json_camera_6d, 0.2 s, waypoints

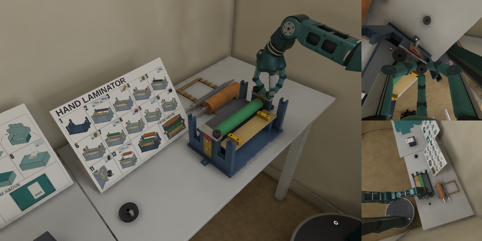R 320 -104 897, 19 79 58, 76 25 -59, 24, tips 0 -21 152, 18 10 151, -17 10 151. Base. Camera 695, -7 -75 -66
{"arm": {"position": [0.320, -0.104, 0.897], "rotation": [0.618, -0.553, 0.560, 0.764, 0.254, -0.593], "gripper": 0.024, "thumb": [0.000, -0.021, 0.152], "index": [0.018, 0.010, 0.151], "middle": [-0.017, 0.010, 0.151]}, "base": [0.000, 0.000, 0.000]}

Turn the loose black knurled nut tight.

{"arm": {"position": [0.322, -0.102, 0.896], "rotation": [0.354, -0.634, 0.688, 0.910, 0.063, -0.410], "gripper": 0.029, "thumb": [0.000, -0.024, 0.152], "index": [0.019, 0.011, 0.151], "middle": [-0.019, 0.011, 0.151]}, "base": [0.000, 0.000, 0.000]}
